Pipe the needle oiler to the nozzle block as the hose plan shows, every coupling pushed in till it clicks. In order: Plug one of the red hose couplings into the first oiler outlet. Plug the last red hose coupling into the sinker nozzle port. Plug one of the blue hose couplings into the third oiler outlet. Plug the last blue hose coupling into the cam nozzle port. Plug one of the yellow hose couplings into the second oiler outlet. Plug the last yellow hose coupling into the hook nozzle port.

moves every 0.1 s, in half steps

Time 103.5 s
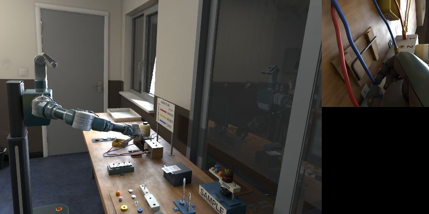C512 R478656618555581519455510589000t518539605i518559607m506543569r490541561l478540554e400588546

Rt498489501i499505500r500499506
Rt499493501l501499504
Rt500498499m500501502
Rt500501500
Ri500499500
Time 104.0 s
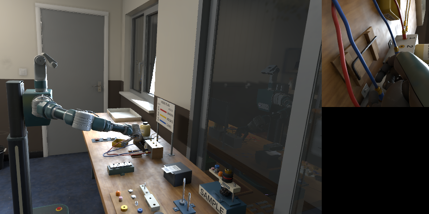C512 R478656618555581519455510589007t517531606i518563608m506544574r490540566l479539559e400588546

Ri500499500e498516499
Re495526497
Re495530497
Re496528499
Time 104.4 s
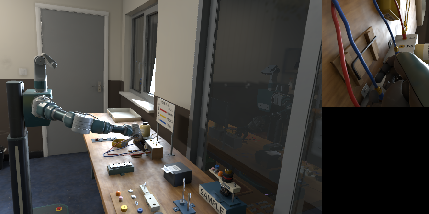C512 R478656618555581519455510589006t517532607i518563608m506544574r490540566l479539559e399592545

Re494532501
R497496501e494530501
R493484500
R486466500
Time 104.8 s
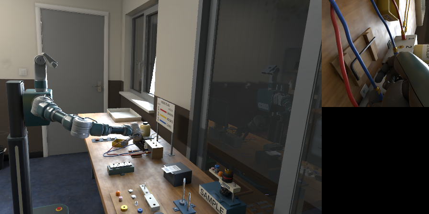C512 R478655618555581519455510589006t517532607i518563608m506544574r490540566l479539559e398596544

R477450516504506498500
R469452540509512497500
R465470575517520497500
R465496604522528495500e510496514
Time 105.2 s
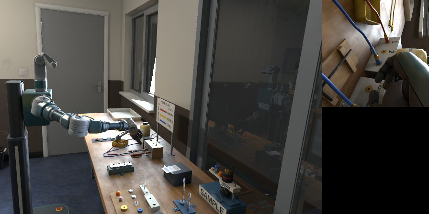C512 R472646626558579520463504593006t517532607i518563608m506544574r490540566l479539559e396593540

R465508618530530498500
R466506614535526501500
R469506594533520505500
R474504579528516504500e512522529
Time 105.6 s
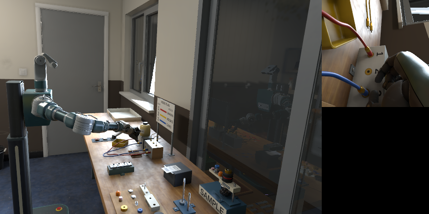C512 R466648651561574526483480596006t517532607i518563608m506544574r490540566l479539559e400594547

R474502572527514503500e506542528
R472504575524512507500e496578531
R472504579522514510500e489604543
R473506581519520510500e481612554
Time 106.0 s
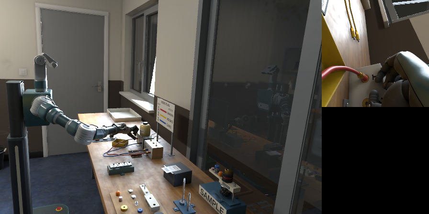C512 R460649668560573533495463593006t517532607i518563608m506544574r490540566l479539559e400609554

R473502592516524513500e479610579
R470502607510530518500e478602610
R467504615498536521500e482580637
R466504617486540517500e486548656
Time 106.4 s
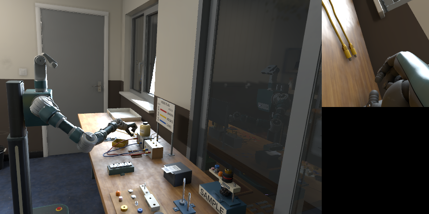C512 R454650690555580522522461589006t517532607i518563608m506544574r490540566l479539559e395630576

R468506611474544514500e489514670
R471506603462544511500
R475506589458540509500
R478506574460534507500e480436654
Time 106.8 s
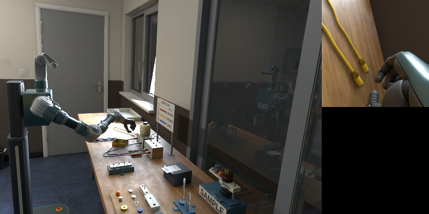C512 R449652708550586489549483586006t517532607i518563608m506544574r490540566l479539559e392628612

R482504553466526504500e483428620
R489500536476518501500e486434587
R495498518487510498500e490458551
R498498506496504499500
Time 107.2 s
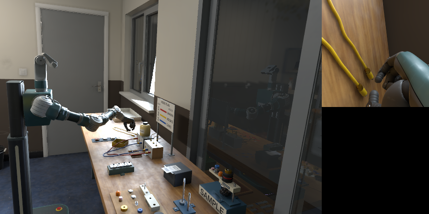C512 R446653716544583465562500579006t517532607i518563608m506544574r490540566l479539559e389616632

R498498499
hold
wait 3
R499498497
hold
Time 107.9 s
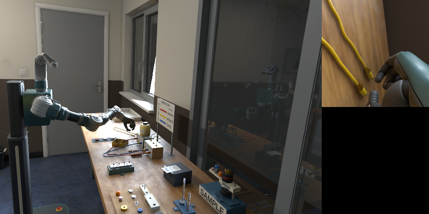C512 R446653715544583465562500579006t517532607i518563608m506544574r490540566l479539559e389615632

hold
hold
R498512503e498494506
R498528506500502500500e498488511
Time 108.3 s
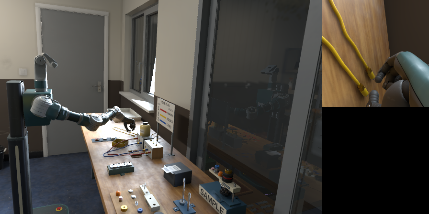C512 R446655716544583465562500579006t517532607i518563608m506544574r490540566l479539559e389615632

R498538506500504500500e495488516
R499540504500504500500e492492516
R498534503e491496513
R499524502e493498507
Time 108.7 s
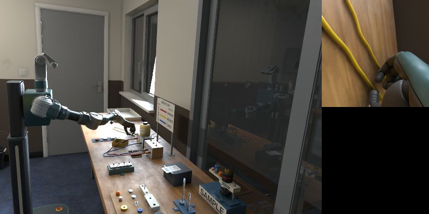C512 R446663717543583464563500577006t517532607i518563608m506544574r490540566l479539559e388613635

R498512499e497498505
R498504499
hold
Rt500502500i500498501
Rt500504500i500496501
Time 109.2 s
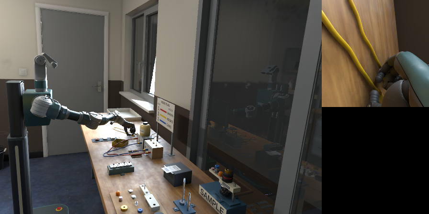C512 R447664717543583465563500577006t517532606i518562607m506544574r490540566l479539559e388613635

hold
Ri501495500
Rt501502500i501495500
Ri501495500
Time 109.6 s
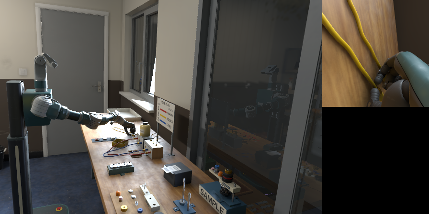C512 R447664717543583465563500577000t517536607i519558608m506544574r490540566l479539559e388613635

Rt500502500i500495500
Rt500502500i500495500
Rt500498500i500499500
Rt501501498i501497498m500500499
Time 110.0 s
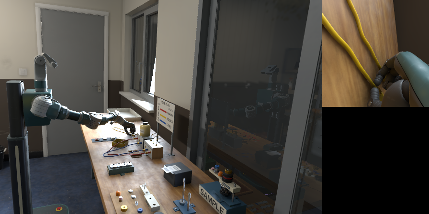C512 R447664717543583465563500577000t517536607i519556608m506544574r490540566l479539559e388613635

Rt501505497i501494497m500500497r500500497l500501498
Rt501507497i501493497l501500497
R495502497m500500497r500500497
R498496496m500500497r500500497l501501497
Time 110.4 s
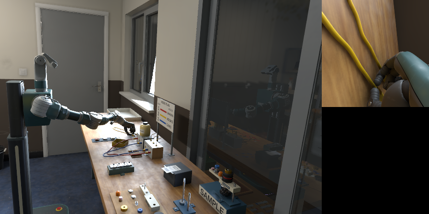C512 R446664717543583465563500577000t518536607i519555608m506544571r490540563l479539557e388613635

R498488496m500500497r500500497l501501498e506490499
R498480499t500506497i501494497m500500497l500500498e509482501
R498478499t501504498i501496498m500500497r500500497l500500498e509482501
Rt500504498m500500497r500501498
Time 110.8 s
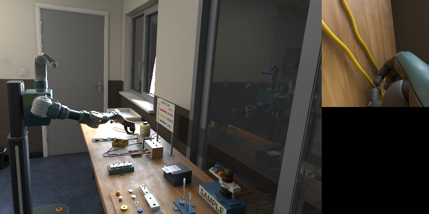C512 R446661717543583464563500577000t517536607i519555608m506544568r490540560l479539554e389610634

Rl500501499
Rr500502500
Ri500497498m500500501
R496494499i500496498l500500501
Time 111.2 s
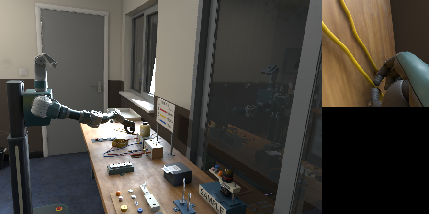C512 R447661717543583464563500577000t518536607i519555608m506544566r490541559l479540553e390610634

R496480499496500495500t501507496i501494496m500501500r500501499l500501500e502484504
R497460498492500490500m500501498r499501498l500501499e508468506
R495434497488498485500l500501498e512460503
R493412493484496480500t501508496i502493496m500500498r500501498e513458502
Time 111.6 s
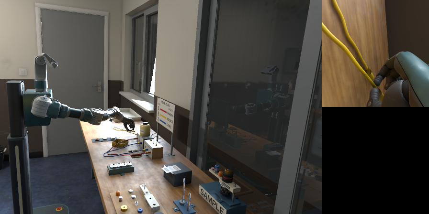C512 R446652716549578461563500578000t518536607i519555608m506545565r490543558l478541552e392605634

R491392489480494475500t501510495i502491495m500500498e514452500
R489380488477494473500t501508496i501493496l500500499e513444499
R487376487477494473500t501509495i501491495e512440501
R487374487477494473500t501511494i501490494e509436501
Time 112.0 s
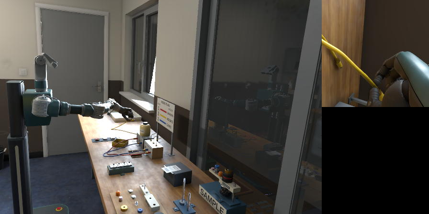C512 R445627714564560453559500581000t518537606i520554608m506545563r490543556l478541551e395593633

R487374484478494471500t501512494i502489494
R486376481480492472500t501513493i501489493
R487378477482492473500t500509495i500492495r499500499
R488378471482490476500t501508496i502493496
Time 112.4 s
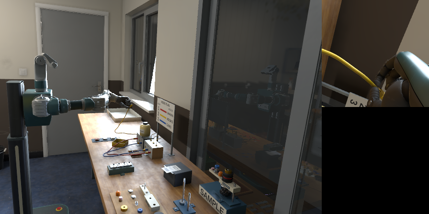C512 R443600709577538449555501584000t518538606i519553608m506545563r490543556l478541551e398579631

R485380464484488477500t500507497i501494497e515430462
R486382455485486478500t501507496i502493496e518428447
R485388447488484482500t500509495i501491495
R485392440491484485500t501511494i502490494
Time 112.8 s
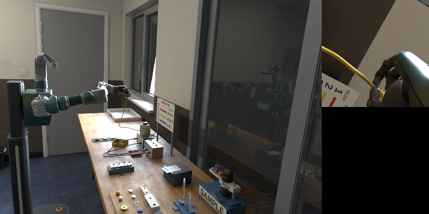C512 R441577702586521454547502588000t518537607i520553608m506545563r489543556l478541551e402565619

R483398431492482487500t500507496i500493496
R483410424494478491500t501509495i502492495
R482434421496476495500t501508496i502493496
R482462426497474498500t501509495i502491495
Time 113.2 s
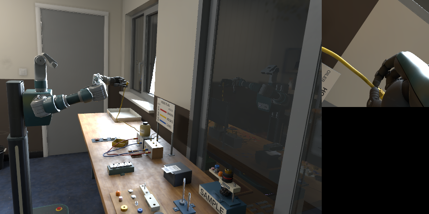C512 R437555685595511469531503595000t518537607i520553608m506545563r489543556l478541551e406557598

R484500437497474501500t500511494i500490494
R485538447498474506500t500512493i500489493
R487576458498474511500t500514492i499488492
R490602465498476511500t500515491i499487491
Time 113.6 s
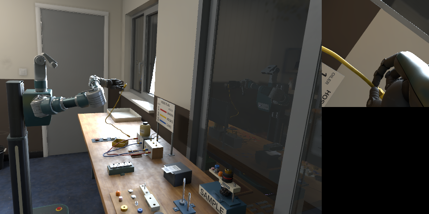C512 R435561673598514489510506599000t518538607i520553608m506545563r489543556l478541551e408564577

R497616469498476513500
R504620469497476515500t501513493i502488493
R515618467497474515500t501509495i501492495e479562412
R526614467496474517500t500507496i500493496e473550410
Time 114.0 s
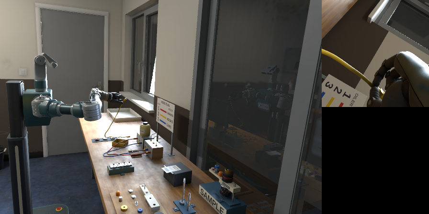C512 R436587667597524507491508599000t518538607i520553608m506545563r489543556l478541551e406579559

R541610467495476518500t500508496e470542422
R550608468496478521500t501510495i502491495e470532432
R549610473500478526500t501511494i502490494e476518453
R543612478501482532500t501513493i502489493e486508474
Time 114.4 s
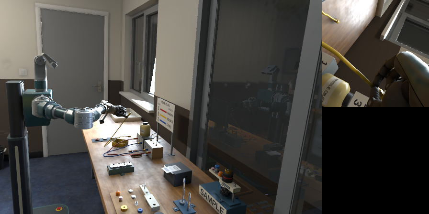C512 R445609661591537520476508597000t518538607i519553608m506545563r489543556l478541551e400586546

R535610483500484536500t501511494i501490494e496498492
R525602488499486538500t501512493i501488493
R515580491501490532500t501514492i501487492
R508558496501492524500t501512493i502488493
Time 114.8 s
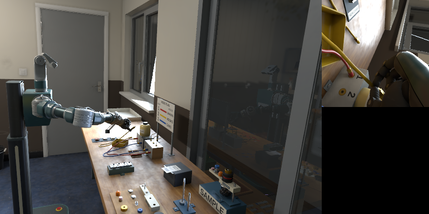C512 R452635657574560530463499593000t518538607i519553608m506545563r489543556l478541551e401583546

R507542497500496519500
R507528497499498512500t501508495i502492495e508488517
R498518499499498509500t501508496i502493496e502516504
R493508500
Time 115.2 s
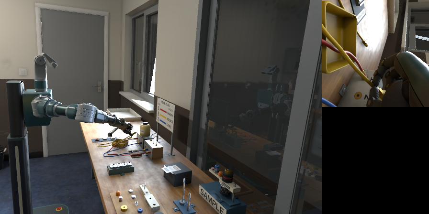C512 R454642657567567532461496592000t519538607i521553609m506545563r489543556l478541551e402579550

hold
hold
hold
hold
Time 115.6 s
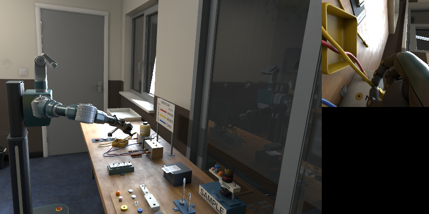C512 R454642657566568532460495592000t519537607i521553609m506545563r489543556l478541551e402579550

R493500503
R492500504
hold
hold
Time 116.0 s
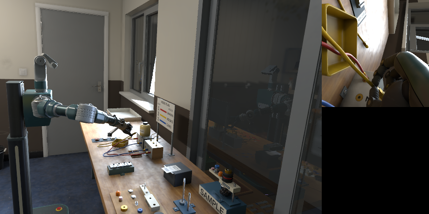C512 R453643657566568532460495592000t519537607i521553609m506545563r489543556l478541551e403579550

hold
R499504502498500506500
R499512502495500511500
R499522504492498519500
